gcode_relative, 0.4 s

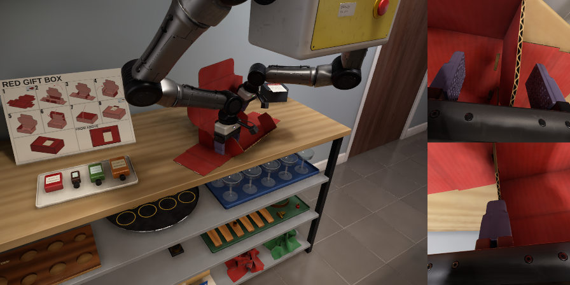R 457 -141 88, 35 12 -93, -31 95 1, 0. L 281 54 45, 0 -1 -100, -32 95 -1, 80. Base. Camera -481 600 622, 72 -46 -52, -53 -85 2

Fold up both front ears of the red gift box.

T1 G91 G1 X0.0 Y0.0 Z0.0 A0.0 B0.0 C0.0 S1.2
T2 G91 G1 X31.5 Y11.1 Z-15.3
